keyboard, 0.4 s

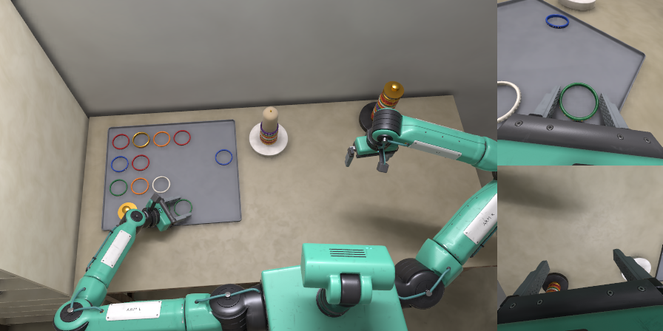R 358 1210 566, 0 100 0, -99 0 -15, 110. L -242 1502 515, 68 58 45, 56 0 -83, 67. Base. Camera 2281, 0 91 41, 100 0 0

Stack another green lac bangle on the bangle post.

L> d7 r40 w7 x10
